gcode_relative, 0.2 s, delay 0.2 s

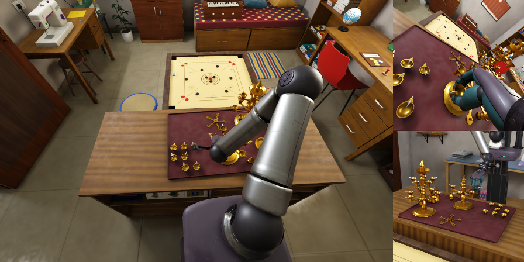R 452 9 915, 6 -2 -100, 96 -26 6, 12, tips 16 33 124, 24 60 125, 6 60 125, -10 43 56, -22 42 51. Base. Head -6 54. Camera 15 146 1710, 58 -6 -81, -10 -100 0

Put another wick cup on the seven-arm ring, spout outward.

G91 G1 X-0.1 Y0.3 Z-0.8 A0.0 B0.0 C0.0 S0.0
